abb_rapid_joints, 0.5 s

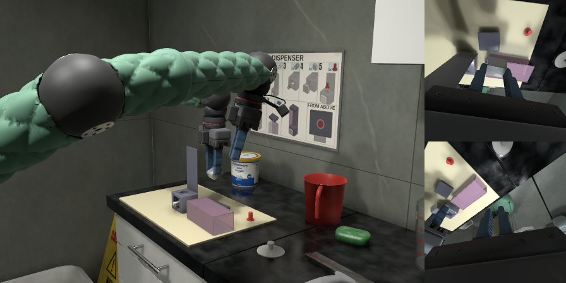R joints 123 26 -112 77 -49 100 -129, 833 -109 235, -26 2 -97, -7 -100 0, 13. L joints 119 29 -109 90 -64 86 72, 818 71 151, -2 -1 -100, 27 -96 0, 34. Torso joints 477. Base. Camera 570 -1074 465, 21 96 -20, 98 -21 0
T_ROB_R: MoveAbsJ [122.9,25.5,-112.0,76.5,-49.0,100.5,-129.4], vmax, fine, tool0;
T_ROB_R: g_MoveTo 13.1;
T_ROB_L: MoveAbsJ [119.2,28.5,-109.1,90.1,-63.7,86.3,71.7], vmax, fine, tool0;
T_ROB_L: g_MoveTo 34.0;
Set_torso [477.0];
Set_base [0.0,0.0,0.0];

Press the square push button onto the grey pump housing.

T_ROB_R: MoveAbsJ [114.4,14.3,-111.1,62.5,-42.5,105.4,-128.6], vmax, fine, tool0;
T_ROB_R: g_MoveTo 9.0;
T_ROB_L: MoveAbsJ [127.1,30.8,-112.9,108.1,-81.0,78.3,89.7], vmax, fine, tool0;
T_ROB_L: g_MoveTo 24.9;
Set_base [0.0,0.1,0.0];
